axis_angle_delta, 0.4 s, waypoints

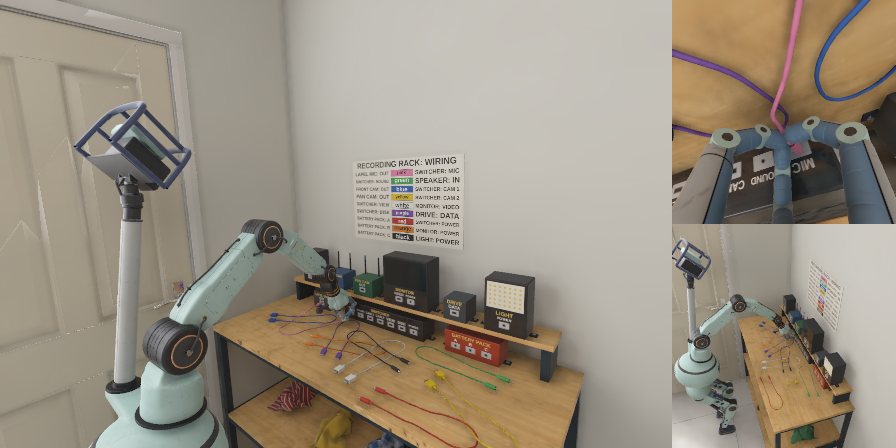R 671 43 25, 50 0 -87, 70 59 40, 3, tips 0 -5 133, 14 2 132, -9 3 132. Base. Camera -336 -857 628, 72 67 -15, 68 -73 -5

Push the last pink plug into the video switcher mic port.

position: -0.4 0.0 0.0; rotation: 0.22 -0.81 -0.54 0.2; gripper: 3.0; thumb: 0.0 -1.8 0.0; index: 0.9 1.0 0.1; middle: -1.3 0.9 0.1
base: 0.0 0.0 0.0
